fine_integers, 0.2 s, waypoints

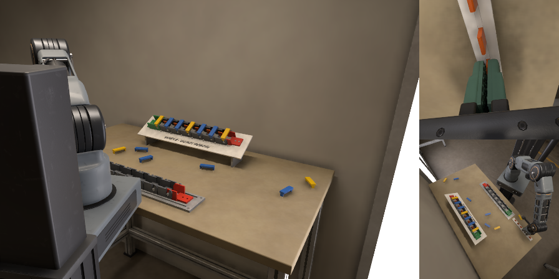R 478 370 41, 1 0 -100, -93 37 -1, 3. Base. Camera -558 -397 489, 94 13 -33, 15 -99 3
47795,36980,4065,-17603,25957,-96,284,0,0,0

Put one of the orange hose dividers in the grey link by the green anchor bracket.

47771,36898,6651,-17603,25955,-97,13,-2,2,1
